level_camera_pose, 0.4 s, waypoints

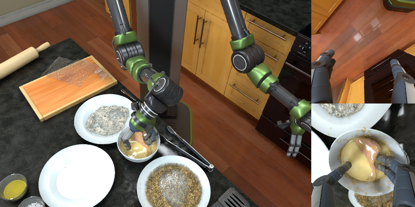R -53 840 562, -16 98 -9, 85 19 49, 58, tips 0 -36 145, 12 39 146, -12 39 146. L 590 1034 715, 0 100 0, 7 0 100, 126, tips 0 75 145, 12 -74 147, -12 -74 147. Camera 1809, 1 75 67, 100 -1 0
R487710391484598491585519549058t500500500i500500500m500500500 L648758429500600500507500600126t500500500i500500500m500500500

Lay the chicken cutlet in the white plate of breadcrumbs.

R486709390477597487584526548067t500494501i500504501m500504501
